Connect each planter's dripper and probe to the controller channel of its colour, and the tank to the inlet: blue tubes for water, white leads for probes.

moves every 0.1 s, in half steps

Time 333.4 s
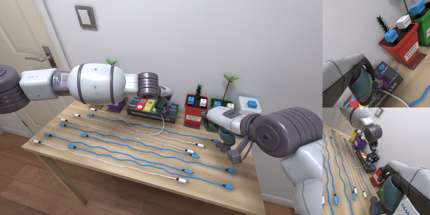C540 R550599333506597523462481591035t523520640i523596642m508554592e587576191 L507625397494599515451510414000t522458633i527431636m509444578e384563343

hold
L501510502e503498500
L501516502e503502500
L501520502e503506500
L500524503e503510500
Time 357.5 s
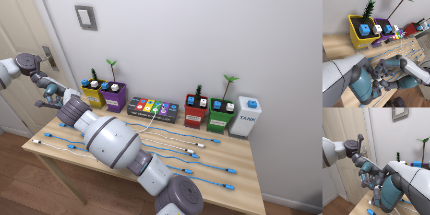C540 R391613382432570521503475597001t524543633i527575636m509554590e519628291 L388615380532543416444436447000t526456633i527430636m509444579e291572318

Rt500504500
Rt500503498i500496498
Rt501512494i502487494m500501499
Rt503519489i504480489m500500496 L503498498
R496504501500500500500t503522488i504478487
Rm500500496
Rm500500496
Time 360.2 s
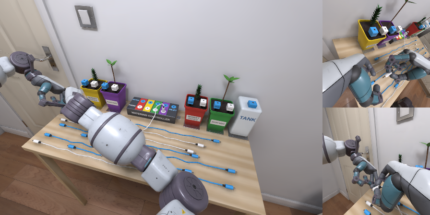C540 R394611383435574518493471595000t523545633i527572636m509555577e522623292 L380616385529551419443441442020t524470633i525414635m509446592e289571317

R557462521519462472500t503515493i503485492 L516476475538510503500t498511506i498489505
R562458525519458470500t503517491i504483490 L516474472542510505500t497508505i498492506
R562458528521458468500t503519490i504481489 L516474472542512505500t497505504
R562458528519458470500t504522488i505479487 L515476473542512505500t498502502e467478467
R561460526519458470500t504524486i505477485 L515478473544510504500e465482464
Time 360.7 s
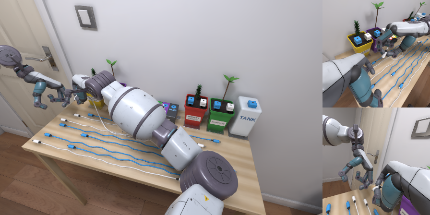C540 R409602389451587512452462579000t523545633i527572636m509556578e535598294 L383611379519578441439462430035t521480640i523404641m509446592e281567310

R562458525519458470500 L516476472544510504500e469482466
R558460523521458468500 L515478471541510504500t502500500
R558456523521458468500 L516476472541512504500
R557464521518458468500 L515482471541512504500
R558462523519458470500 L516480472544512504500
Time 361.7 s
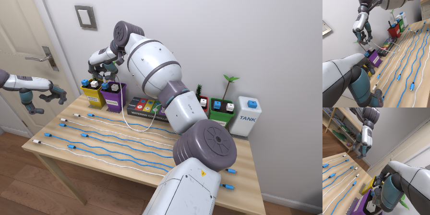C540 R441586404490596524402487512000t523545633i527572636m509556578e529575302 L391601367507599509426511434035t523480640i523404641m509446592e267564293

R541524562509480483500e460480524 L511488479532508503500e483496475
R525534554e465494520 L511492484524508502500
R511526534 L505494491514504502500
hold
hold
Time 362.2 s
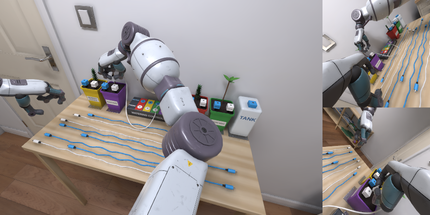C540 R446591413493596526401491506000t523545633i527572636m509556578e522573306 L392600365506597524423520439035t523480640i523404641m509446592e264564289

Rt504520489i504480488m500501500
Rt503517491i503483490m500501498
Rt503513494i503487493
Rt502511495i502488494m500500499
Rm500500501
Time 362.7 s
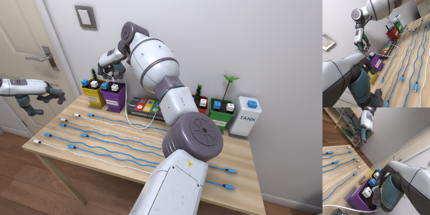C540 R446591413493596526401492506000t523545633i528572636m509556577e522573306 L392600365506597524423520439035t523480640i523404641m509446592e264564289

hold
hold
R499508498507500499500
R499514498512500499500
R500518497
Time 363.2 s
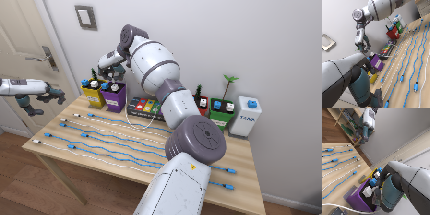C540 R446592412494595531400492506000t523545633i527572636m509557578e524575305 L392600365506597524423520439035t523480640i523404641m509446592e264564289

R500514500
R498518501
R498520501
R500522500t503513494i503487493m500499501
R502524499t503515492i503485491
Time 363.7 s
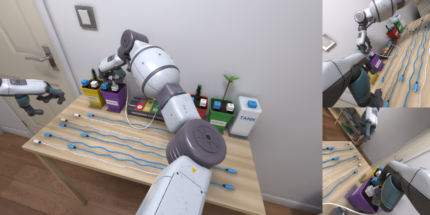C540 R445596412494595531400492506000t523545633i527572636m509556578e525577304 L392599365506597524423520439035t523480640i523404641m509446592e264564289

R501526502t503517491i503483490
R501532502500500500500t504519490i503481488
R501538504t505521489i504478487
R500534503t506523488i503476485
R500536503
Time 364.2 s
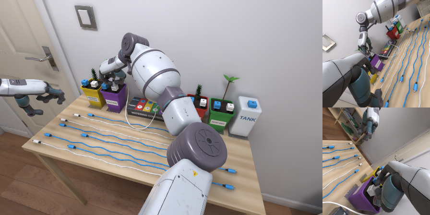C540 R446598412493594532401491505000t520545632i527573636m509556578e525580304 L392599364506597524423520439035t523480640i523404641m509446592e265564289

Rt507523488i504476485
hold
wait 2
R499518506
R498504504e500490500
R498498504
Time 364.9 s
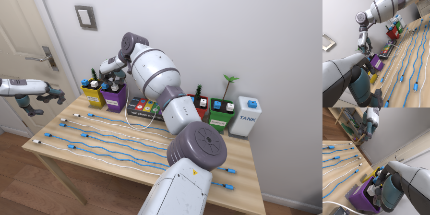C540 R446598412494595532400492505000t521545632i527573637m509556578e525579304 L392600365506597524423520439035t523480640i523404641m509446592e264564289

R500496503
R498496501
hold
R498496501
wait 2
Rt505521488i504479485m500500501 L508496501t501497494i501503494
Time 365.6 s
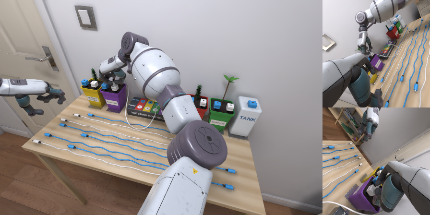C540 R446597412494595532400492505000t522545633i527572637m509556579e525578304 L392600365506597524423520439035t523480640i523404641m509446592e264563289

Rt504510495i502489492m500499506 L520492500497502500500t501493494i502507494
Rt503496500i500502497m500499511 L530490499496502498500t501490495i502509495
R499492498t502491501i499507498m500501510 L534488499495502496500t501490498i502510499
R495472484t502490501i499508499m500501510 L539486498i501506500
R491450466i498507500m500501509 L539484498496502498500t500496499i500505500
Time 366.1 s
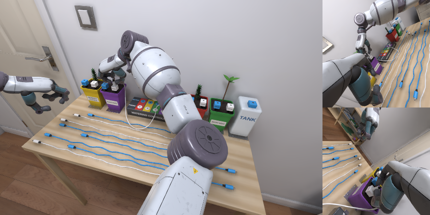C540 R445595411494595532401492506008t524538633i527578635m509555590e526577304 L399597364508598521423519439017t524468634i526416636m509446592e269562295

R488426439500502500500t500498500i499502500 L540486496496502498500t500499500
R490418419498506501500m500499501e549466472 L539486498495500496500
R510436409496522505500m500499498e576476451 L539486498495500496500t500499500
R538464412493538508500t500501500e590484437 L539484498496502498500t500499499i500503499
R561496425492548509500e596498425 L542486498496502498500t500500499i500500499
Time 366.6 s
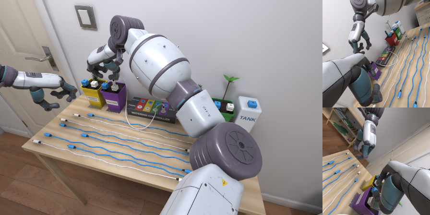C540 R446579392496595531403490520010t524536633i526580635m509554593e541571294 L409593364510598516423518439014t524466633i526418635m509446592e275560303

R568512437491552512500e588502424 L543486500496502498500t500499500
R568520444491554512500e581504422 L538486500495502496500i500499500
R567520446493554511500e572502423 L537484499495502496500
R567518446492554509500e567500423 L537486499496500498500
R568518444492554509500e561498425 L539486498496500498500
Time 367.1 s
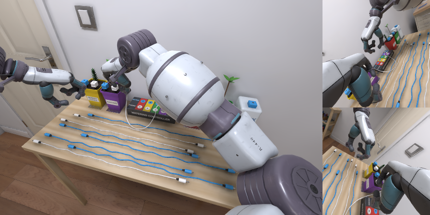C540 R463583377501597526424484563010t524537633i526580635m509554593e561571275 L420590363512598512422517440013t524465633i526418635m509446592e282558311

R569518446493554511500e553498428 L540486499496502498500
R569520446492554509500e547500433 L539488498493502498500
R568518447492554509500e542498434 L539486498
R568518447492554509500 L539486498496502498500
R568518447492554509500 L540484499496502498500
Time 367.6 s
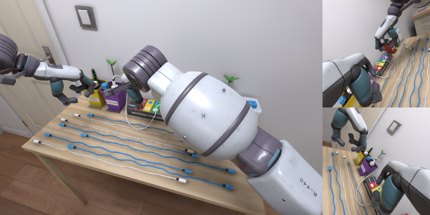C540 R481588363503598518463484591010t524537633i526580635m509554593e573571257 L430586363514599508422516440013t524465633i526418635m509446592e290555317

R568518447493554508500 L540486499495502496500e527488522
R568518447493554508500 L538486500495502496500e529488521
R566518448492552509500 L536486500e528490519
R555514457492542506500 L530490497496500498500e525494516
R542510470495532504500 L522492498e519492511
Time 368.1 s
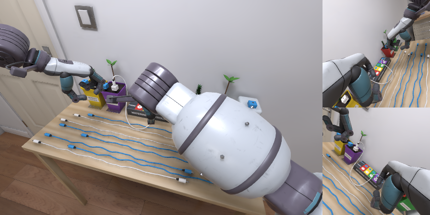C540 R498592350502599512507488599010t524537633i526580635m509554593e579571243 L439583362516599504421515440013t524465633i526418635m509446592e298553323

R521506484496518501500 L513496500499500498500
R506502495
hold
hold
hold
